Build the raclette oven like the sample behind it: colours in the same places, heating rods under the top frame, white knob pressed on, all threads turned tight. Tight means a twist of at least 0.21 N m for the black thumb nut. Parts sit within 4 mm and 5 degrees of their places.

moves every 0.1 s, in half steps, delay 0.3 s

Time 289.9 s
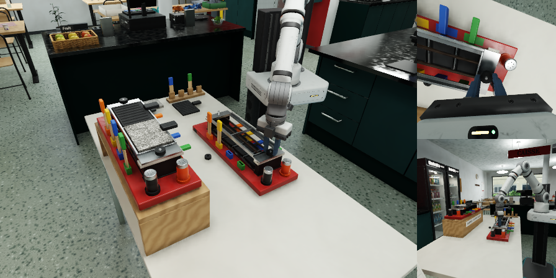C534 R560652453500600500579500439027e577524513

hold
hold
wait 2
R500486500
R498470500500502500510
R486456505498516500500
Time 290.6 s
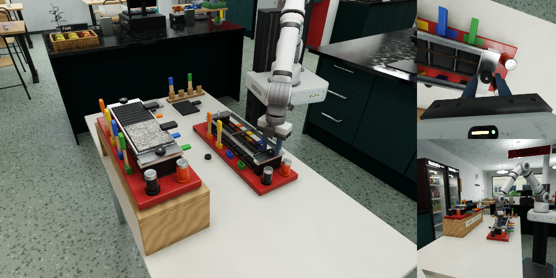C534 R560652453500600500578500437040e577524513

R471454511496532502500
R457470516496550506500
R449492521496562508500
R445506521496566508500
R441508523496566508500
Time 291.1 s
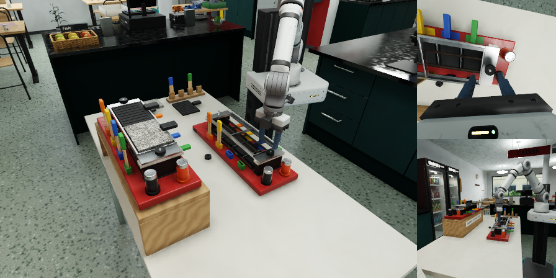C534 R555643455498600498563500423050e577519518

R441508523496566510500
R441508525498568510500
R443508525500568510500
R443508525500568510500
R443508525500568510500
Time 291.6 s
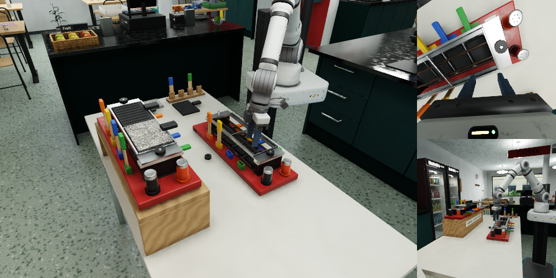C534 R540645460489599499510500400050e572519520

R443508527502568510500
R445508527504566510500
R445508527506566510500
R447510527506568508500
R445512527506568508500
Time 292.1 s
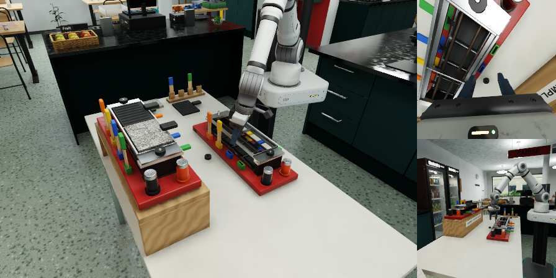C534 R525647467483598510451500413050e565523519

R447516527508568506500
R449522529508566506500
R449530527508566504500
R451538526508564504500
R457554522508556502500
